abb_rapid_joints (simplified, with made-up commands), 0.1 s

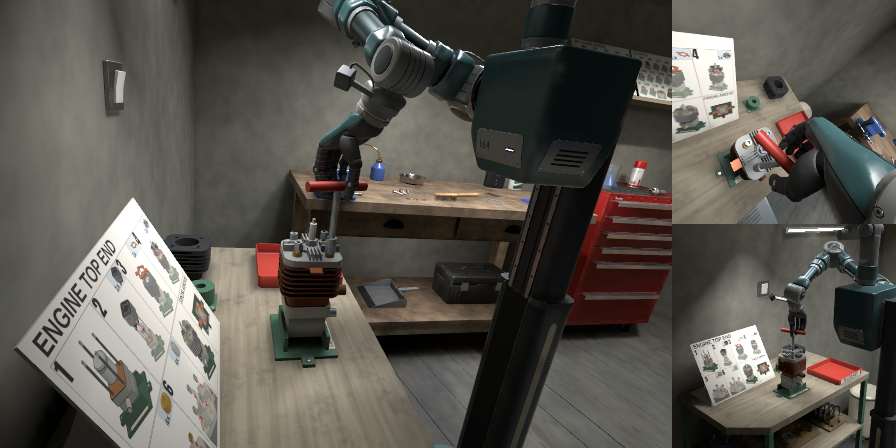R joints 116 11 -113 119 -86 92 -20, 404 14 1119, -4 10 -99, 52 -85 -11, 38, tips 15 20 124, 21 74 125, 5 73 126, -13 74 122, -28 75 110. Torso joints 818. Base. Camera 574 645 1265, -26 -92 -30, -97 23 12
MoveAbsJ [116.4,10.9,-112.8,118.7,-85.9,92.2,-19.6], v10, fine, tool0;
g_MoveTo 38.0;
Set_thumb [15.1,20.4,124.1];
Set_index [21.3,73.7,125.4];
Set_middle [4.6,73.1,125.5];
Set_ring [-12.6,73.5,121.7];
Set_little [-27.7,75.2,109.6];
Set_torso [818.0];
Set_base [0.0,0.0,0.0];

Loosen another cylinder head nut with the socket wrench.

MoveAbsJ [116.3,11.3,-112.6,118.4,-85.6,92.1,-20.3], v20, fine, tool0;
g_MoveTo 37.8;
Set_thumb [15.3,20.1,124.3];
Set_index [20.7,73.0,125.5];
Set_middle [3.6,73.1,125.5];
Set_ring [-12.6,73.6,121.9];
Set_little [-27.7,75.8,109.6];
Set_base [0.0,0.1,0.0];
